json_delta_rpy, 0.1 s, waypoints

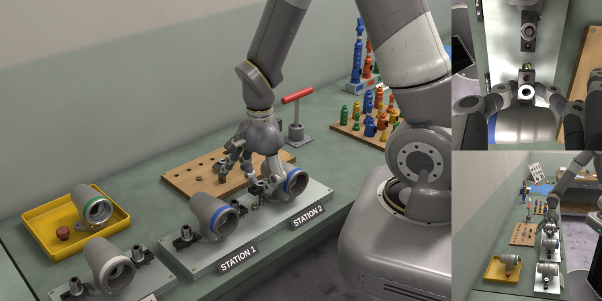R 421 -132 910, 0 0 -100, 92 -40 0, 19, tips 0 -24 175, 30 104 173, 0 18 178, -30 95 176. Camera 28 748 1567, 42 -76 -50, -89 -46 -5

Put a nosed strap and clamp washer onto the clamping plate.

{"arm": {"position": {"x": -0.3, "y": 0.8, "z": -13.1}, "rotation": {"roll": 0.2, "pitch": -0.2, "yaw": -0.2}, "grip": 0.03, "thumb": {"thumb_x": 0.0, "thumb_y": 12.6, "thumb_z": -5.1}, "index": {"index_x": 0.0, "index_y": 3.3, "index_z": -2.2}, "middle": {"middle_x": 0.0, "middle_y": -22.0, "middle_z": -9.4}, "ring": {"ring_x": 0.0, "ring_y": -0.3, "ring_z": 0.2}}}
